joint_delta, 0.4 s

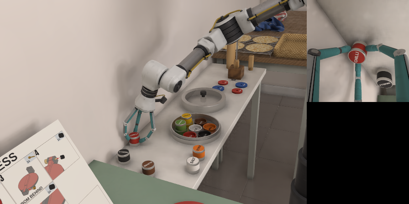R joints 63 4 -94 68 46 -66 -36, 680 105 36, 35 4 -94, -35 93 -9, 41, tips 0 -26 200, 24 14 199, -24 15 199. Torso joints 480. Camera 190 1090 724, 34 -83 -44, -94 -34 -8

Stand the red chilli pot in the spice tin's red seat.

R506524506555495474518484t500513496i483491495m518488495
